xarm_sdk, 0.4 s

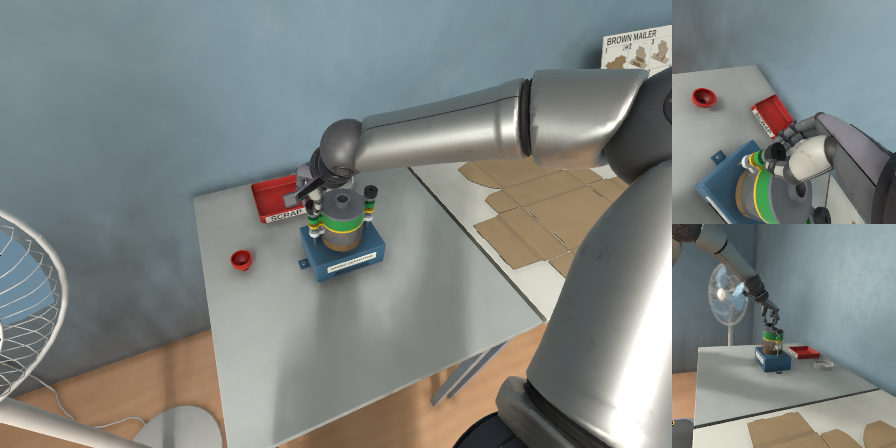R 527 -150 174, 0 0 -100, 99 12 0, 19, tips 13 23 104, 20 54 106, 5 54 106, -8 36 47. Base. Head -22 48. Camera 124 -32 581, 62 -26 -74, -38 -92 0
arm.set_servo_cartesian([526.5, -149.8, 174.3, -179.9, -0.1, 96.8])
arm.set_gripper_position(199)
arm.move_thumb(12.7, 22.9, 103.9)
arm.move_index(20.1, 54.3, 105.5)
arm.move_middle(4.5, 54.5, 105.5)
arm.move_ring(-8.2, 35.5, 47.3)
base.move(0.0, 0.0, 0.0)
head.move(-22.4, 47.7)

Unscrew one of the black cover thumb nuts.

arm.set_servo_cartesian([526.2, -150.4, 174.6, -180.0, 0.1, 138.3])
arm.set_gripper_position(45)
arm.move_thumb(14.4, 41.4, 98.2)
arm.move_index(18.0, 42.8, 101.6)
arm.move_middle(4.5, 44.9, 102.0)
arm.move_ring(-8.1, 34.8, 48.0)
base.move(-0.1, -0.1, 0.0)
head.move(-22.2, 47.7)
